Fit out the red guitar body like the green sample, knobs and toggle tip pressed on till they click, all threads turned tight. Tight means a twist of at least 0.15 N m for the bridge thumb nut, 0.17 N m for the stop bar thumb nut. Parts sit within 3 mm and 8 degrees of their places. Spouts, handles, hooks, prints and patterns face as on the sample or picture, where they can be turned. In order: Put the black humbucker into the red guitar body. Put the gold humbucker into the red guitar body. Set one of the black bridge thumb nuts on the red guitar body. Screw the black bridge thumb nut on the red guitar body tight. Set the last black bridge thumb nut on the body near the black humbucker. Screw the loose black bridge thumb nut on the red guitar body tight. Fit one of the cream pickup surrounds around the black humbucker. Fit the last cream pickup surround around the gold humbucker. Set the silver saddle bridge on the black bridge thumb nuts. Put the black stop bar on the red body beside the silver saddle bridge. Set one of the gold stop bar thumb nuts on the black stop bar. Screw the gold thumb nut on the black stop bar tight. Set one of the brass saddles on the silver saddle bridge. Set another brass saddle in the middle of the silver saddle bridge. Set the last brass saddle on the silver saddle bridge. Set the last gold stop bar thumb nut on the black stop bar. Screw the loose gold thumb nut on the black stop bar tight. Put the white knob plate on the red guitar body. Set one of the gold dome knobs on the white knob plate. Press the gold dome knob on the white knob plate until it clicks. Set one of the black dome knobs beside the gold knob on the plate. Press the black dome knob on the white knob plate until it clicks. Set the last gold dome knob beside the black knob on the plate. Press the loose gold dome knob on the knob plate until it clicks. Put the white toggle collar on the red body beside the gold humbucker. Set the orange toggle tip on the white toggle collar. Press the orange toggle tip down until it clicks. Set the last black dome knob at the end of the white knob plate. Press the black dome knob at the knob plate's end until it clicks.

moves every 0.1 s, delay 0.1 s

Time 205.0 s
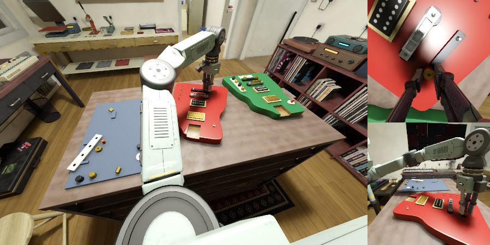C548 R536597407504600502459500591022e482547332 E486548

R500500501503557501500
R500500501503558501500
R501500501503559501500
R501500501503557501500
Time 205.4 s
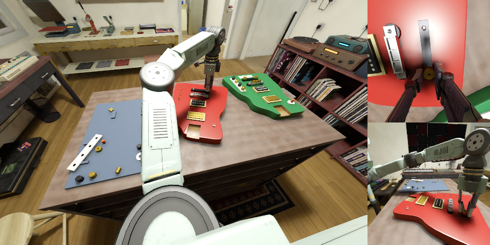C548 R536597407504600501539497592022e482549333 E486548

R501500501503557501500
R501500501503559501500
R501500500503559500500
R501500500503558500500
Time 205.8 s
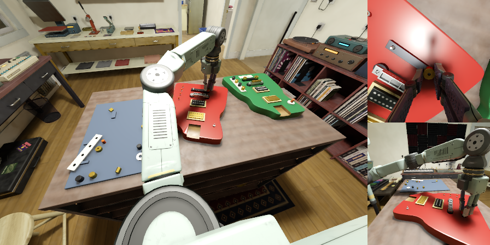C548 R536597407503600502594497534022e482551333 E486548

R501500500502557501500
R501500500502558501500
R501500500502558501500
R501500500503559501500
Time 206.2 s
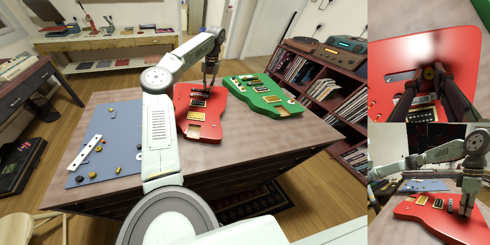C548 R536597407504600502589498454022e481552334 E486548

R501500500503559501500
R501500500503558501500
R501500500502557502500
R501500499503557502500
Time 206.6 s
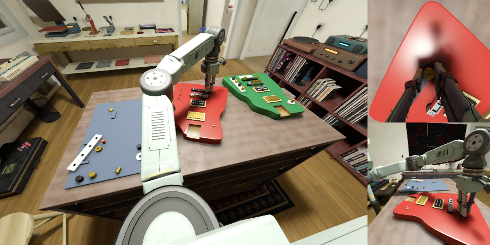C548 R536597407504600502525501403022e481554334 E486548

R501500499503558501500
R500500499502558501500
R500500500502557501500
R500500500502545501500
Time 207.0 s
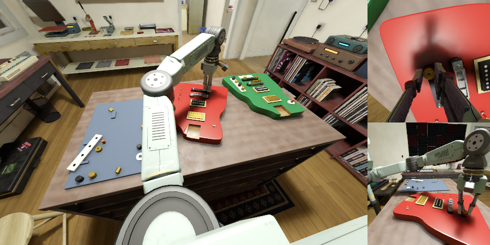C548 R536597407504600502446503416022e482555335 E486548

R500500500502524500500
R500500500501507500500
hold
hold
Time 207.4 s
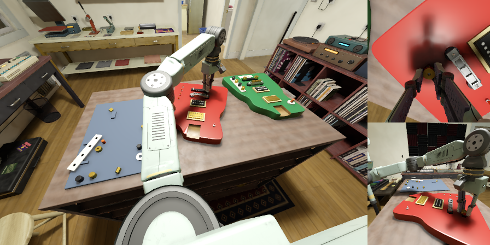C548 R536597407504600502423504437022e482556335 E486548

R500500500501523500500
R500500500502546501500
R500500500502557501500
R500499500502554501500
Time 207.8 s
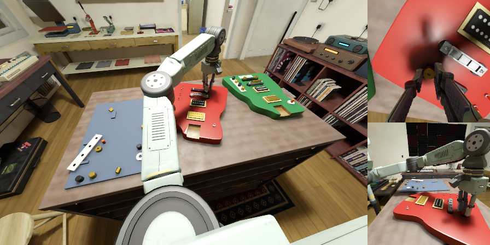C548 R536597407504600502404504474022e482556335 E486548

R500499500502534501500
R500499500501514501500
hold
R499499500500500500500
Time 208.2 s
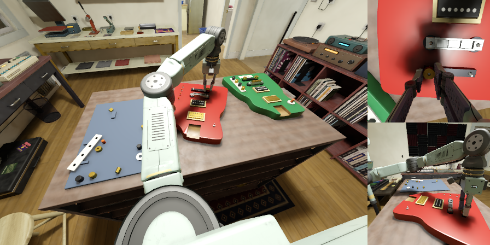C548 R536597407504600502401503515022e481557335 E486548

hold
hold
R500499500501500500510
R500499500500500500508
R500500500500500500500
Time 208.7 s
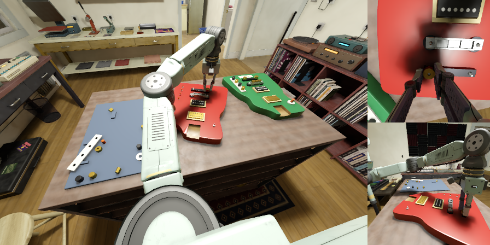C548 R536597407504600502401503515024e481556335 E486548

hold
R500501500500496500500
R500500500499477499500
R500500500498457499500
